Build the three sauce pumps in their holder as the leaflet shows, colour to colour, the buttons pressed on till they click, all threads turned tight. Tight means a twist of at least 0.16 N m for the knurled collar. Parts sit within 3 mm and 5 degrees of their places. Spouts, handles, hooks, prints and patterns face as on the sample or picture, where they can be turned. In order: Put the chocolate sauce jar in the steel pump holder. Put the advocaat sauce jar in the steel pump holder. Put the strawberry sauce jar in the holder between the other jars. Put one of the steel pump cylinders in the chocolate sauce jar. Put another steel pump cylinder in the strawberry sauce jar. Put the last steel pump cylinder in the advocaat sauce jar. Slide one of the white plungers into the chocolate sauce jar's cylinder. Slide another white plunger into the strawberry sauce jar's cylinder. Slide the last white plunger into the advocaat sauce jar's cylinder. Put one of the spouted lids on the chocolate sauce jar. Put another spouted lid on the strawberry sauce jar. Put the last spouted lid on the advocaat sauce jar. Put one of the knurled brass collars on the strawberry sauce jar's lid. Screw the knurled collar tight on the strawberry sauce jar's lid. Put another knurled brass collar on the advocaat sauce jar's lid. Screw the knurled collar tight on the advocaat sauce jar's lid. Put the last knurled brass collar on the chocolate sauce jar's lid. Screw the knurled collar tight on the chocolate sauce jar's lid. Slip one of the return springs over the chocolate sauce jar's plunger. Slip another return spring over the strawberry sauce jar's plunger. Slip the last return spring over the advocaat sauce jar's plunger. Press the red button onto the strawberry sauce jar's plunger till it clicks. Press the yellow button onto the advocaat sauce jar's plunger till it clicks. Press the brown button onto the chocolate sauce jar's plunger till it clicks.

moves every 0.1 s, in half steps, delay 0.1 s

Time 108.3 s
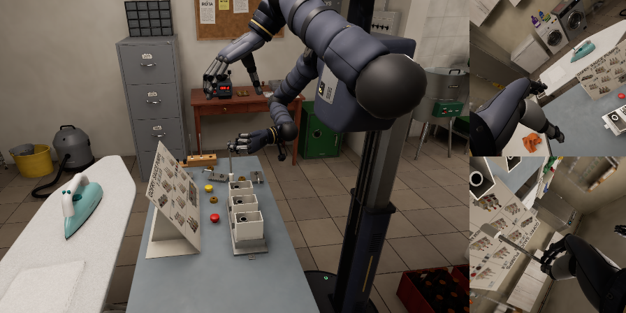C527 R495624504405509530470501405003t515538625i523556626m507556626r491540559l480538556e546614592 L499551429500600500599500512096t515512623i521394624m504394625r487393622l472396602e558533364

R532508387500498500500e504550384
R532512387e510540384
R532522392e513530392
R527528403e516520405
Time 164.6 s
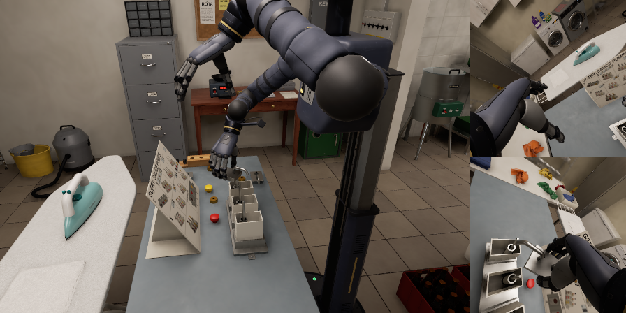C527 R492639484500600500457500410052t515512624i521580625m504580625r487580622l472575609e510604585 L483552427500600500599500512096t515512623i521394624m504394625r487393622l472396602e542533362

R568514428500438500500
R567524433500444500500t501530494r501496500
R546532455499460498500
R522532480499476498500
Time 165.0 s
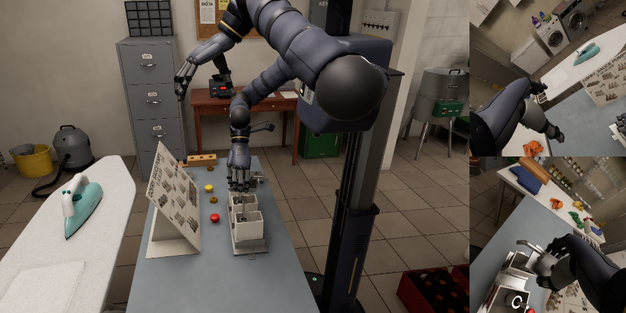C527 R507643468500600501502501400052t515512624i521580625m504580625r487580622l472575609e504604571 L483552427500600500599500512096t515512623i521394624m504394625r487393622l472396602e542533362

R507520497
hold
hold
hold
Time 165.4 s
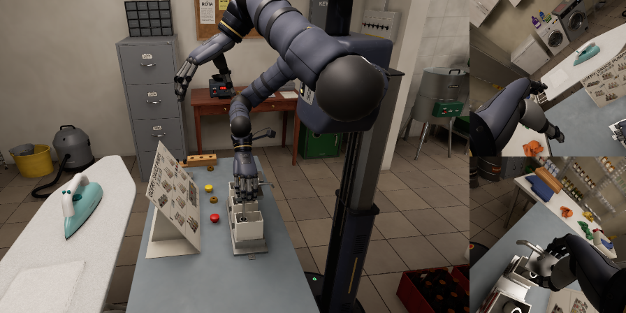C527 R510647466500600500513500401053t515512624i521579625m504580625r488580622l472575609e504605568 L483552427500600500599500512096t515512623i521394624m504394625r487393622l472396602e542533362

R502504499500500500500
R502510499498498501500
R502512499
R500512500
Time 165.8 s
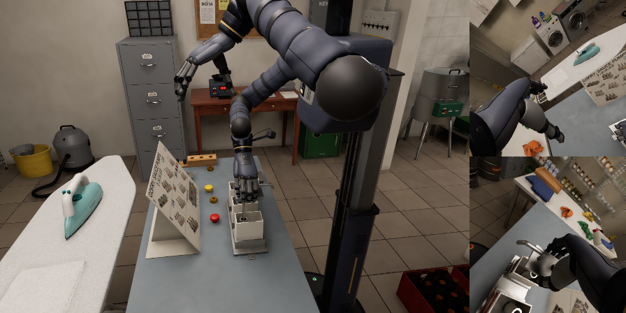C527 R510648465500600500513500401053t515512624i521579625m504580625r488580622l472575609e504606568 L483552426500600500599500512096t515512623i521394624m504394625r487393622l472396602e542533362

R500510500499500498500
R501510502
R501512502
R500512500
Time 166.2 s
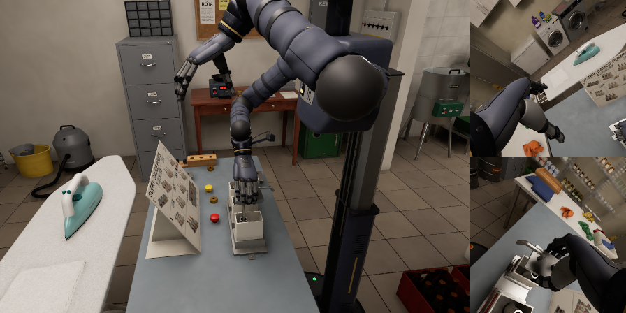C527 R510651465500600499514499401053t515512624i521579625m504580625r488580622l472575609e505607569 L483552427500600500599500512096t515512623i521394624m504394625r487393622l472396602e542533362

R500514500
R502518499
R502526499t502530494i499483498m501489498
R500534500
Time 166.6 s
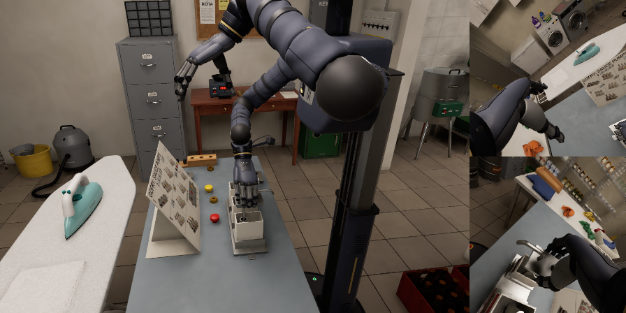C527 R510655465501600499514499401053t515512624i521579625m504580625r488580622l472575609e506608569 L483552427500600500599500512096t515512623i521394624m504394625r487393622l472396602e542533362

R500540500
R500542500
R500534500
R501522502
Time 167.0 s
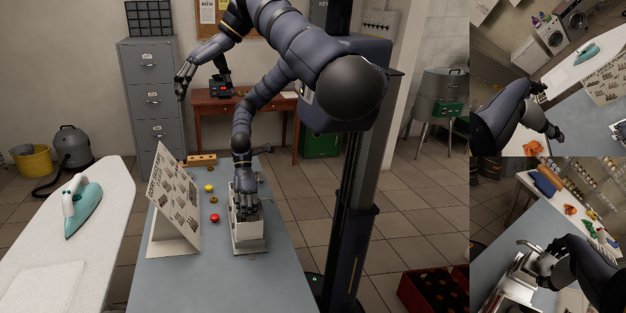C527 R510663465501600499514499401052t515512624i521579626m504579625r488579622l472575609e508610568 L483552427500600500599500512096t515512623i521394624m504394625r487393622l472396602e542533362

R500512500
R500508500
R500504500
R500502500
